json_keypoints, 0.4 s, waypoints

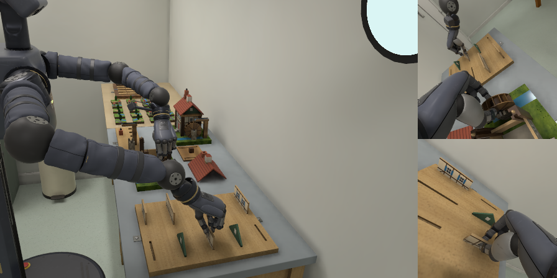R 501 -579 907, 6 0 -100, 98 -17 6, 0, tips 15 38 124, 17 54 126, 6 44 68, -10 41 61, -22 40 55. L 461 -217 958, 0 0 -100, 10 99 0, 10, tips 15 -28 124, 15 -61 126, 7 -44 68, -10 -41 61, -21 -40 55. Base. Camera 163 -1264 1499, 39 84 -39, 92 -39 6
{"right": {"points": [494.3, -579.3, 1027.3, 491.6, -577.7, 906.9, 511.3, -581.0, 908.1], "thumb": [15.4, 37.7, 124.3], "index": [16.7, 54.1, 125.9], "middle": [6.1, 43.7, 68.0], "ring": [-10.3, 41.2, 60.9], "little": [-21.6, 40.4, 55.2]}, "left": {"points": [461.0, -216.5, 1078.3, 462.2, -201.8, 958.3, 459.2, -231.4, 958.3], "thumb": [15.2, -27.7, 124.1], "index": [15.4, -61.0, 125.7], "middle": [6.6, -43.8, 68.0], "ring": [-10.2, -41.3, 60.5], "little": [-21.3, -39.9, 55.0]}, "base": [0.0, 0.0, 0.000]}

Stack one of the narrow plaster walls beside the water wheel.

{"right": {"points": [494.5, -578.1, 1027.4, 491.6, -577.6, 907.0, 511.3, -581.0, 908.2], "thumb": [15.5, 41.2, 123.5], "index": [17.2, 49.3, 124.5], "middle": [6.1, 43.7, 68.6], "ring": [-9.6, 40.6, 62.1], "little": [-21.3, 40.4, 55.1]}, "left": {"points": [460.0, -215.8, 1072.1, 461.2, -206.0, 952.1, 459.4, -225.9, 952.1], "thumb": [15.0, -32.8, 122.9], "index": [16.2, -55.2, 124.6], "middle": [6.5, -43.7, 67.9], "ring": [-10.5, -40.8, 60.1], "little": [-20.5, -40.1, 55.8]}, "base": [0.0, 0.0, 0.001]}
